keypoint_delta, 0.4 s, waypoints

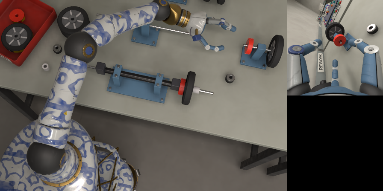R 291 1153 595, 94 27 -23, -26 96 7, 78, tips 0 -47 146, 41 23 147, -41 23 147. Base. Camera 1293, 0 95 30, 100 0 0

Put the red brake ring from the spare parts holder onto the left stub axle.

R558546489501491502503501502t500500500i500500500m500500500
